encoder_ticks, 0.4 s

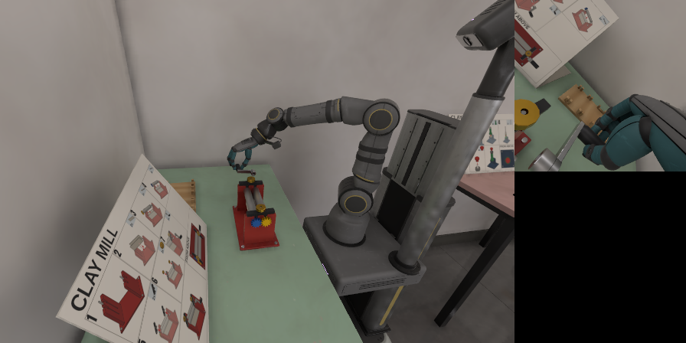R joints 29 -9 -11 117 43 42 -66, 424 -178 139, 17 0 -98, 98 2 17, 13, tips 13 26 104, 18 51 105, 3 52 105. Torso joints 386. Base. Camera 521 568 536, -19 -85 -48, -98 19 5
2374,1944,1926,3381,2536,2523,1298,13,13,26,104,18,51,105,3,52,105,386,0,0,2048

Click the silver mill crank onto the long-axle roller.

2361,1967,1910,3440,2608,2459,1211,0,14,41,99,17,41,102,3,47,103,386,0,0,2048
